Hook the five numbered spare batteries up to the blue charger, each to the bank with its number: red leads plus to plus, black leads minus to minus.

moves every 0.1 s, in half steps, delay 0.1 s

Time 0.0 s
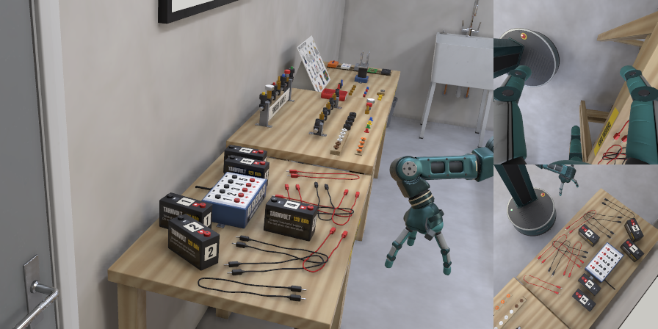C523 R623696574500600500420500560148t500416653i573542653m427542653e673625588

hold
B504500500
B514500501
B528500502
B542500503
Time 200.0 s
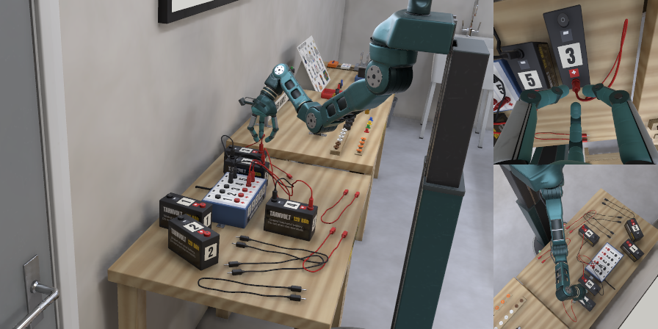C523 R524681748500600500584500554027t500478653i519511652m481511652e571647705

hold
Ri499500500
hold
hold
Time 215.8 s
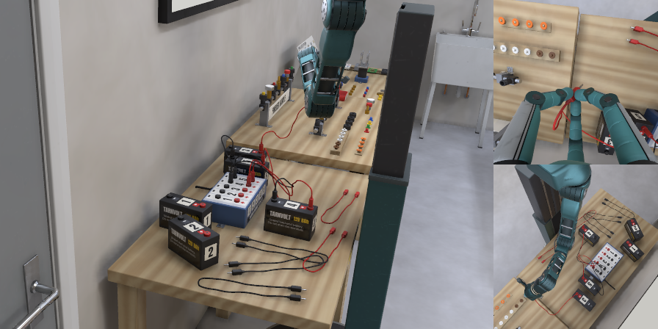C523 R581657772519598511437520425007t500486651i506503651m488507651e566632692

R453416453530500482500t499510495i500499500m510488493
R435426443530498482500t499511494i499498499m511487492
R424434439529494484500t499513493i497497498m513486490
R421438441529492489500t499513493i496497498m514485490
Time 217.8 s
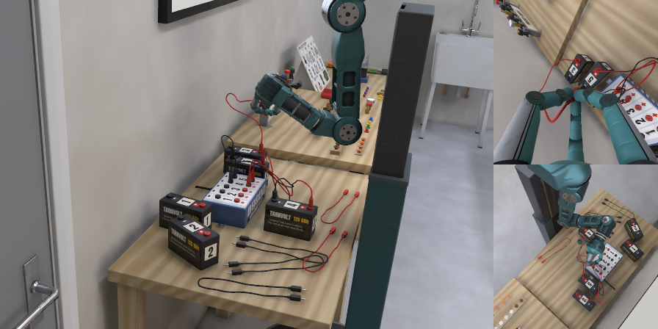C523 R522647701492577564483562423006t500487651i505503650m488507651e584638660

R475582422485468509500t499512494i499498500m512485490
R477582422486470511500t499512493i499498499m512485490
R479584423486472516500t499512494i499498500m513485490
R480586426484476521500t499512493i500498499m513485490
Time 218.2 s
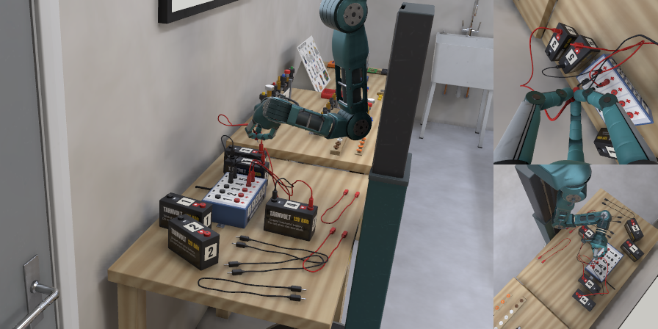C523 R517663685474580554495554416005t500487651i505503650m488507651e590636668

R483592434478484530500t499512494i499498499m512485490
R486596446476492535500t499512494i500498499m512485490
R494592473476504540500t499512494i499498499m512485490
R503582499479514539500t499512494i499498499m512485490
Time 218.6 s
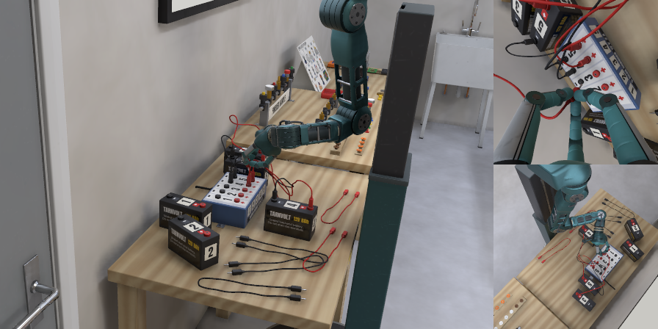C523 R513682674451577540488540409006t500487651i505503650m488507651e591635675

R506556507484512526500t499512494i499498500m513485490
R503530503t499512494i499498500m513485490
R500512500t499512494i499498500m512485490
Rt499508496i502500500m508489494
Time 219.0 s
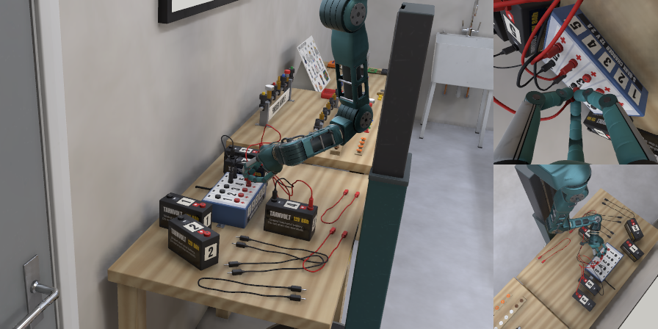C523 R514690675444574538479532408005t500486651i505503651m488507651e592634676

Rt499508496i502500500m508489494
Rt499509495i502500500m509489493
Rt499510495i501499500m509489493
Rt499507496i501500500m507491495
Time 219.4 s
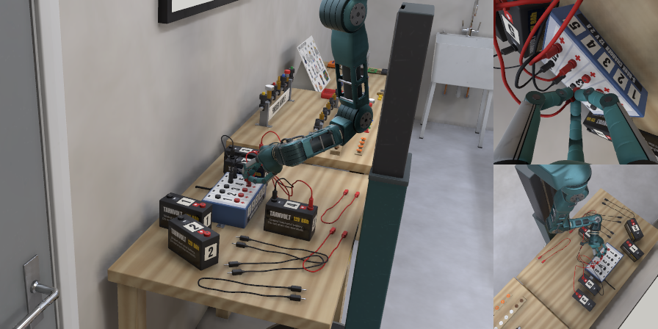C523 R514690675445574538479532408007t500486651i506503651m488507651e592634676

Rt499508496i500499500m508490494
R498502499501500503500t499509496i500499500m509489494
R497510501503500508500t499509496i500499500m509489493
R495516502504500511500t499509495i500499500m509489493
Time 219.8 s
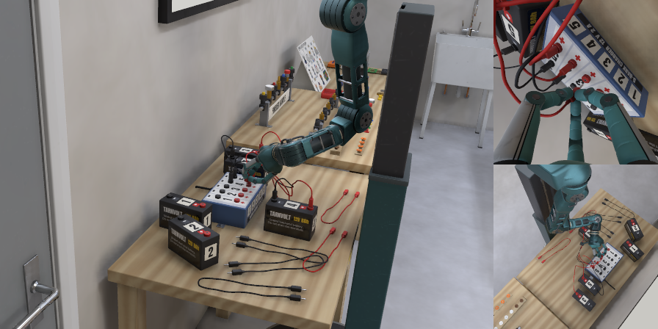C523 R514691675443572539479532408007t500486651i506504651m487507651e591635676

R497520503t499506497i501500501m506492496
R499520502t499505498i502500501m505493497
R500518500t499505498m505493497
R498510499i496498497m506494496
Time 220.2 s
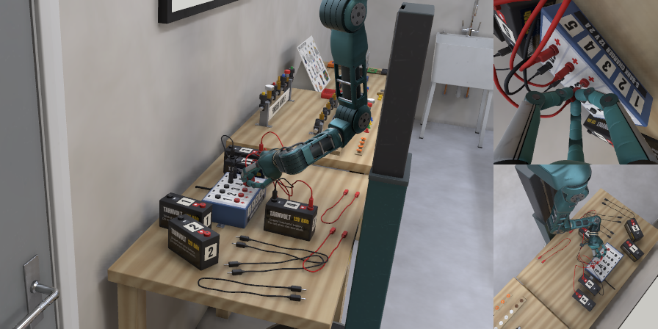C523 R513695675441570540477533408008t500486651i507504651m487507651e590635675

R501506498m507493496
R500504500t500507497i494497496m508492495
R500506500t499508496m509491494
R497506501t499509495i495497497m510490493
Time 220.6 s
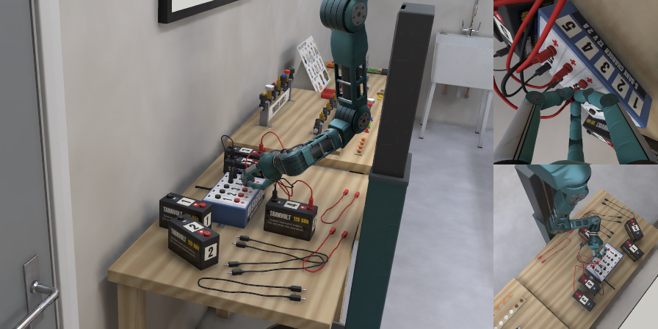C523 R513695675441570540477533408006t500486651i505503649m487507651e590635675

R497506501t499511494i494496496m511489492
Rt499512494i492495495m513488491
R497506501t499512494m513488491
R497506503t499512494m513488491
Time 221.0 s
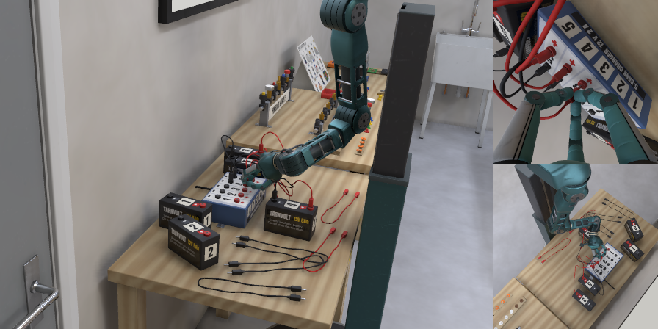C523 R513695675441570540477533408005t500486651i505503649m488507651e590635675

Rt499512494m513487491
R497506503t499512494i493496496m513487491
Rt499512494m513487491
Rt499512494m513487491
Rt499512494m513487491
R495508502t499512494m513487491
Rt499512494i494496497m513487491
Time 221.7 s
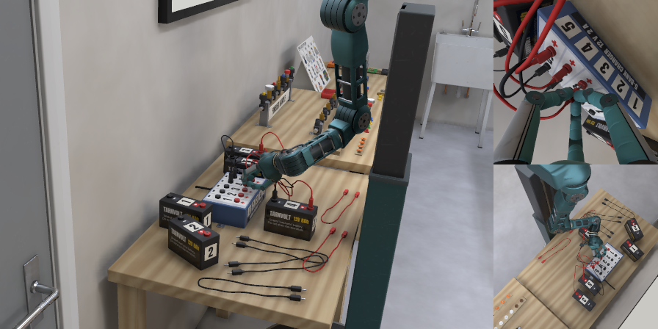C523 R513695675441570540477533408005t500486651i505503649m488507651e590635675

Rt499512494m513487491
Rt499513494m513487491
R497506503t499513494i494496497m513487491
Rt499513494i494496497m513487491
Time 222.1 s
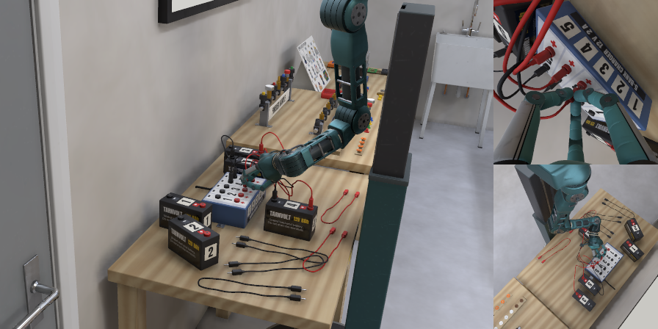C523 R513696675441570539478533408006t500486651i505503649m488507651e590635675

R495508502t499513493i495496497m513486491
Rt499512493i495496497m513486490
Rt499513493i495496497m513486490
Rt499512494i495496498m513486491
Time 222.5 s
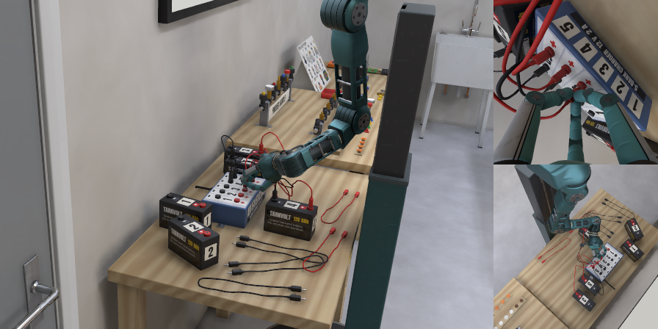C523 R513696675441570540477533408005t500486651i505503649m488507651e590635675

Rt499512494i496497498m513486491
Rt499512493i496497498m513486490
R497500501t499508496i497498499m509491494
R497500503t500502499i499499500m502498499
R497498503t500499500i501500500m499500500
Rt500499500i501501500m499501500
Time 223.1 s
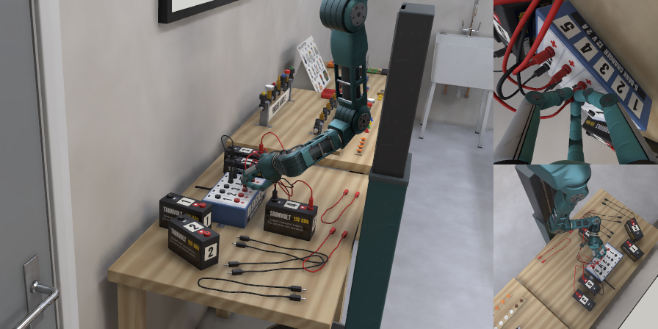C523 R513696675441570539478533408007t500485651i505503649m487508651e590635675

R500496500495500496500t500498500i502501500m499501500
R497492501485500478500t500498500i503502500m498501500
R494486504476498461500
R491482505472496455500
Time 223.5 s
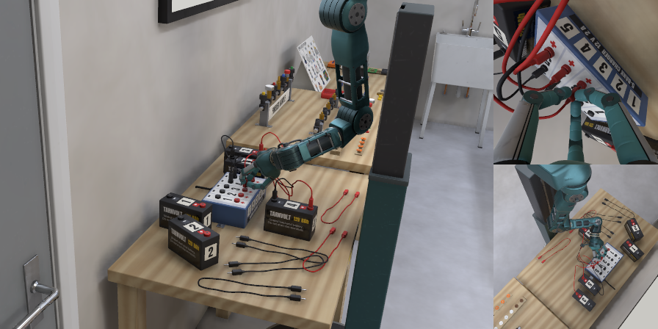C523 R513695675449579534481528406012t500483651i507504649m485509652e592635674

R491480505472496455500i506503501
R489482506473496453500t500499500i507504502
R488484508473496453500t500498501i507504503
R487486510471496452500i505503502m499501501
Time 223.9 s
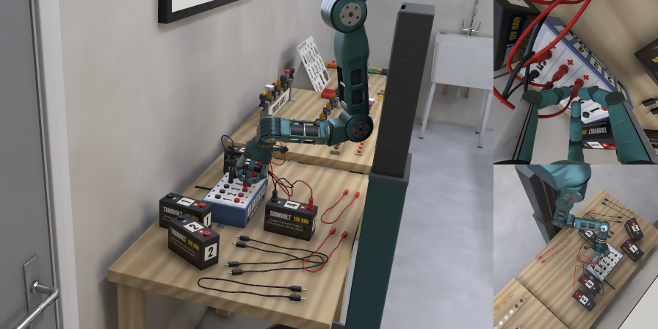C523 R511692676481597512491511401018t500482652i514508651m484509652e586638660

R488486508475496458500
R493490506484496476500
Ri501501500
R503500499501500498500
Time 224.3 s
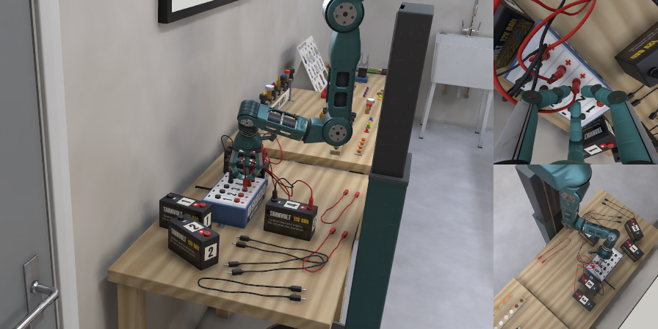C523 R510690677500600500494500400022t500481652i516509652m483510653e575639658

hold
hold
hold
Rt500505500i496498500m505497500
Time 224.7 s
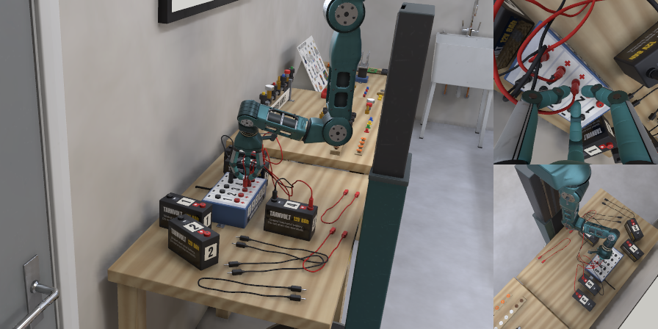C523 R510690677500600500494500400022t500481652i517510652m483510653e575639658

hold
Rt500505500
Rt500505500i496498500m505497500
Rt500505500i496498500m505497500
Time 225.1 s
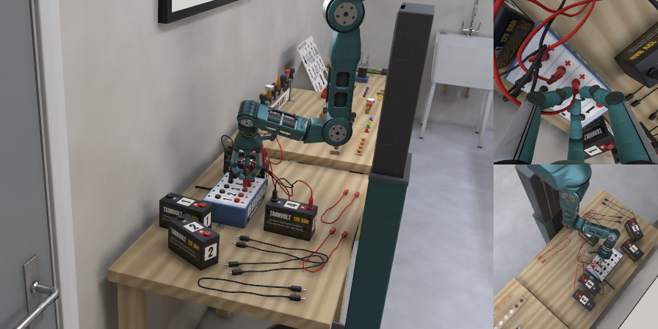C523 R510690677500600500494500400012t500486653i513507652m488507653e575639658

Rt500505500i496498500m505497500
Rt500505500i496498500m505497499
R499502502t500505500i496498500m505497499
R500508500t500506499i496498500m506497499
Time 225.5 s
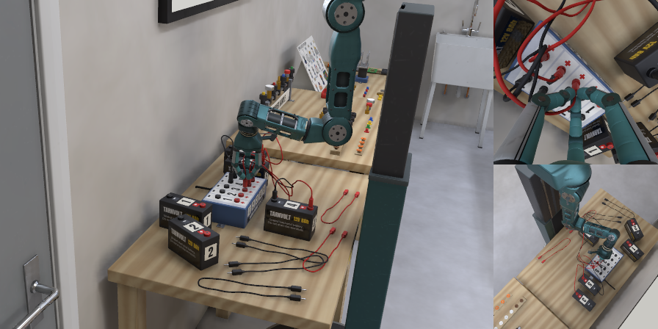C523 R510690677500600500494500400003t500491653i509505652m492505654e575639658

R500512500t500501499i496498500m506496499
R501518498i495497500m503498499
R502520501i495497500
R503520499i494497499
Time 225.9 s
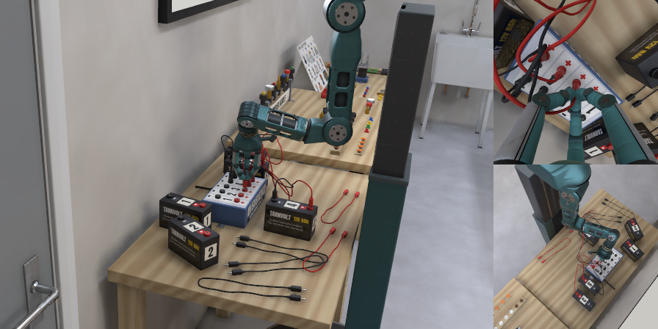C523 R510691677499600501494501400001t500490653i506504654m492504654e575639658

R503520499t500503499i495497497m506497497
R503522499t500507497i491495494m510494495
R503524499t500510495i487493491m514492492
R504524500t500510495i486492491
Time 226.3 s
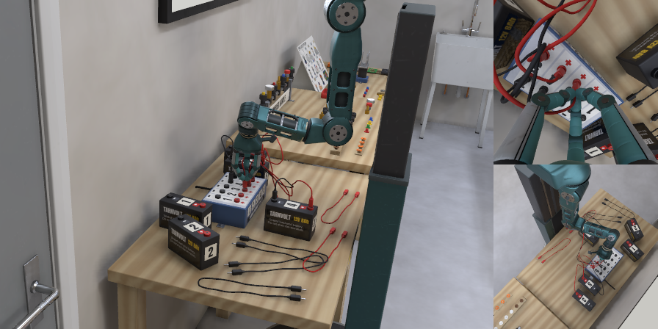C523 R510691677499600501494501400001t500490652i507504654m493504653e575639658

hold
R504524502m514492492
hold
R504526500
hold
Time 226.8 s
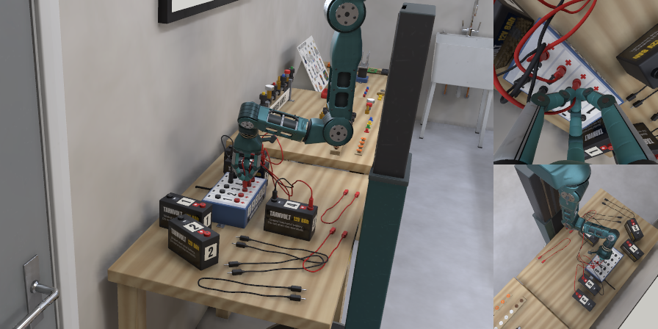C523 R510691677498600501494501400000t500491652i507504654m493504653e575639658

hold
hold
R504524500
hold
R506526501
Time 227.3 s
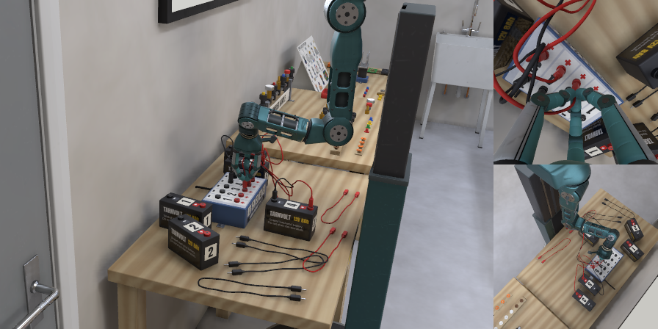C523 R510691677498600501494501400000t500491652i506504653m493504653e575639658

hold
hold
hold
R499500502500500500500i487492492
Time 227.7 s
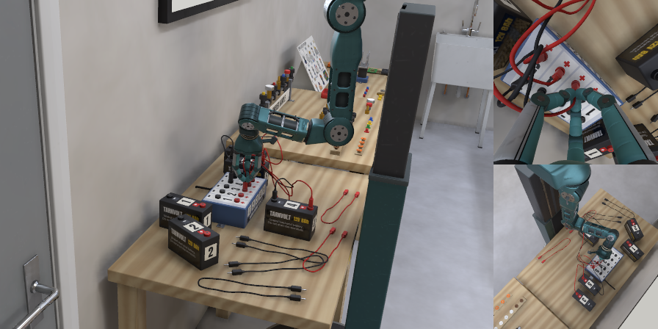C523 R510692677499600501494500400000t500491652i506504653m493504653e576639658

R500500500t500505497i492495494m509495495
Rt500496499i503501497m498501498
R500500500t500490500i511506499m490506499
R500494500t500488501i513507500m488507500
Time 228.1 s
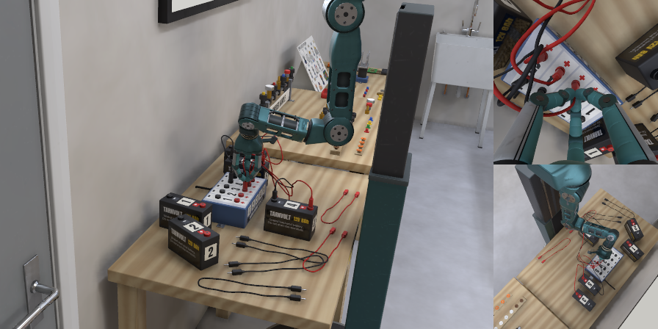C523 R511692677499600500494500400005t500487651i508505651m491505652e576639658

R500484500m488507501
R500466500m494503501
R500448500t500499500i502501500m498501500
R500430500
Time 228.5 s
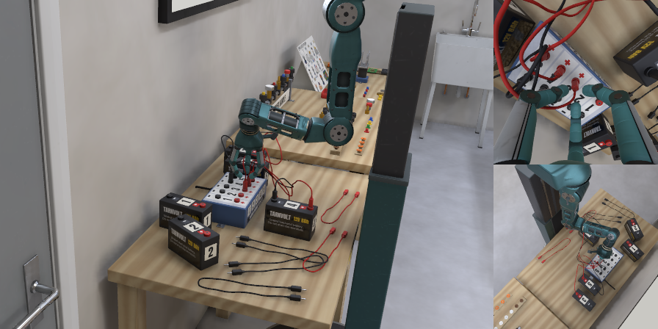C523 R511685677499600501494500400027t500478653i519511652m481511652e575639658

R503418499500496500500t500501500
R517424490497482497500
R536440478495464491500
R546456470497450488500
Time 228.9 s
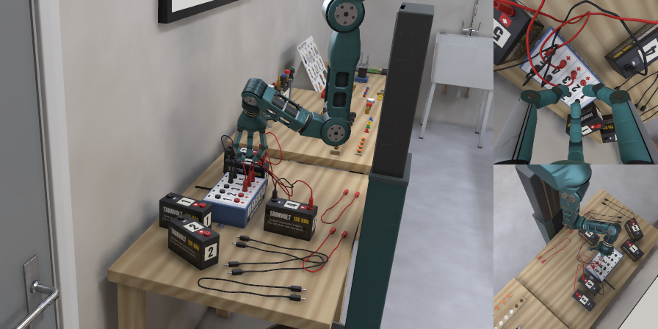C523 R513671675500600499502499400026t500479653i519511652m481511652e574639658

R547466468497444486500
R537478475499454487500
R525488483500470491500
R511496490500486496500
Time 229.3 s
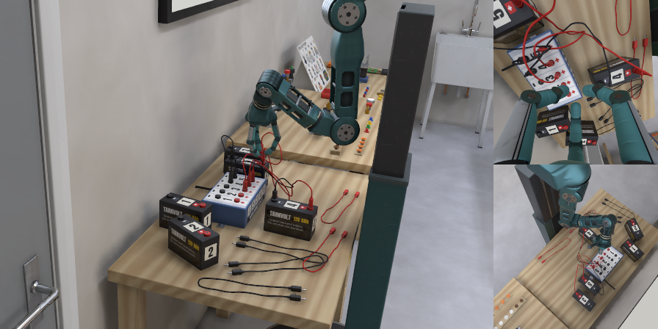C523 R522665669509600500537497407026t500479653i519511652m481511652e581639659

hold
hold
R499500502
B499500500
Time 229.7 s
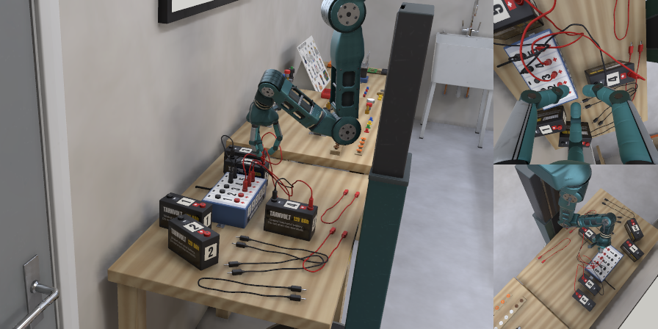C523 R522665669510600500539496408026t500479653i519511652m481511652e581639659

B490500500
B475500500
B461500500
B457500500
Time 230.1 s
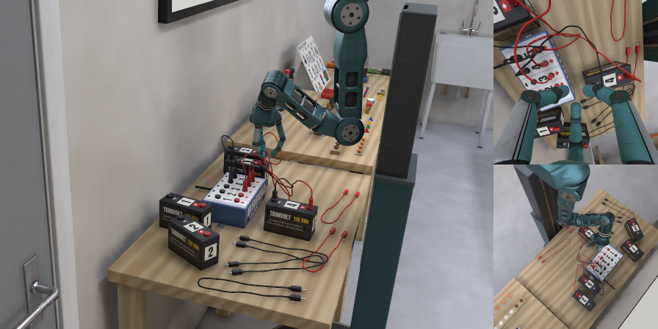C523 R529665667511599500539496408026t500479653i519511652m481511652e589639657

B464500500
B479500500
hold
hold
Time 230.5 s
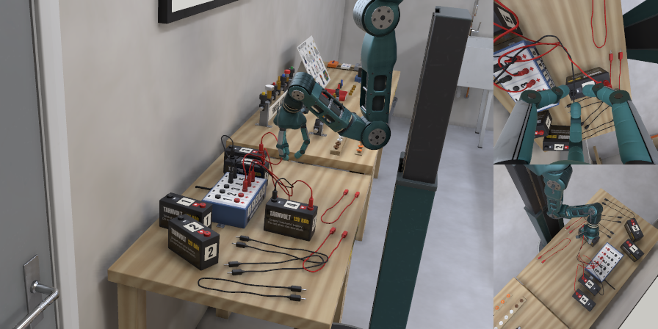C523 R543664662509600500539497408026t500479653i519511652m481511652e599639654

hold
hold
hold
hold
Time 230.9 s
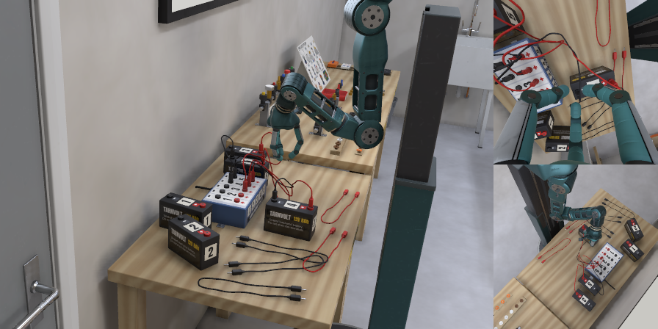C523 R539665664510599500539496408026t500479653i519511652m481511652e598639654

hold
hold
hold
hold
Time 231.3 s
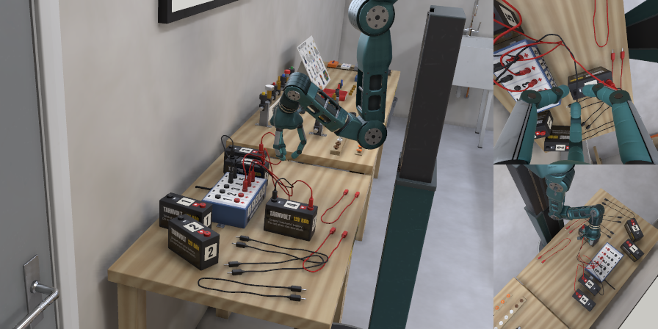C523 R540665663510600500539496408026t500479653i519511652m481511652e598639654

R505500474498486499500
R509502445496472500500
R509506414491456500500
R508508397487448501500
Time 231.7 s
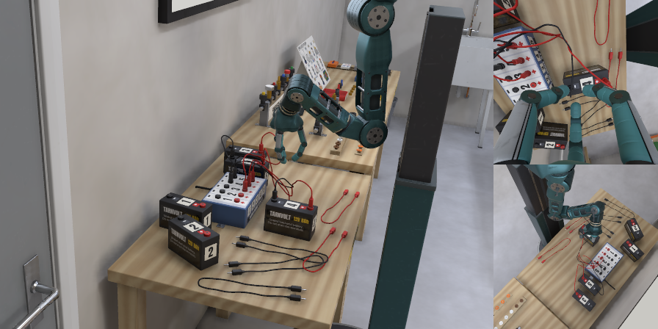C523 R541665653510599499555494416026t500479653i519511652m481511652e600638656

R511508389481448498500
R518506388478452495500
R528506390476456494500
R538508392477458492500
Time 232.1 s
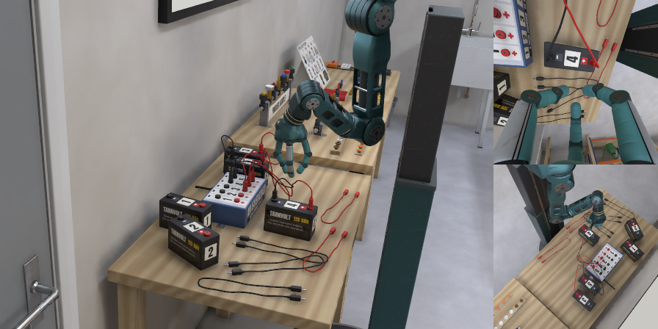C523 R545667631514599490579483442026t500479653i519511652m481511652e597638660

R552512401479460489500
R564518412485460485500
R581530435494458480500
R592540459503458479500
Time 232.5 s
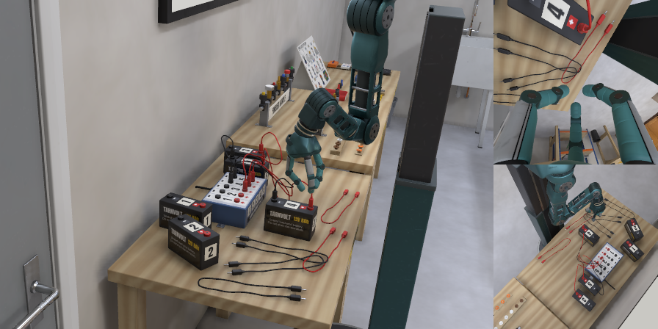C523 R556669614525596486590472466026t500479653i519511652m481511652e595639661

R598550490511458479500
R595558513519460482500
R587566531526462485500
R577572544531466489500
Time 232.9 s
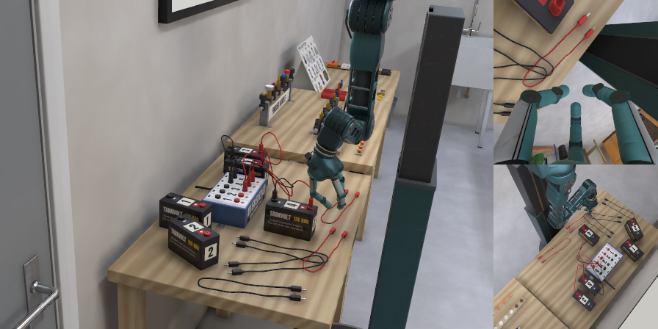C523 R576680613539592506592462489026t500479653i519511652m481511652e593638666

R560578557533468495500
R544580563535472500500
R525584568536478507500
R509584565536484513500
